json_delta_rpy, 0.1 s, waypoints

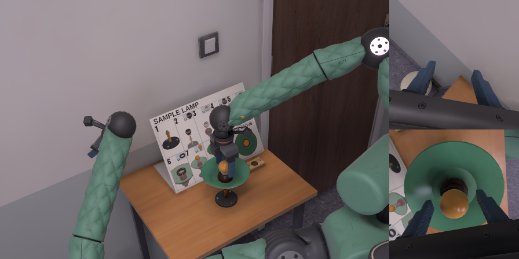R 515 335 162, 0 0 -100, -93 -36 0, 74. L 561 754 285, 49 51 -71, 81 -56 15, 63. Camera -622 494 1220, 79 -5 -61, -11 -99 -7

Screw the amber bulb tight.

{"right": {"position": {"x": 0.0, "y": 0.1, "z": 30.0}, "rotation": {"roll": 0.3, "pitch": -0.2, "yaw": 0.8}, "grip": 1.00}, "left": {"position": {"x": -0.2, "y": 0.0, "z": 0.7}, "rotation": {"roll": 0.1, "pitch": 0.1, "yaw": 0.0}}}
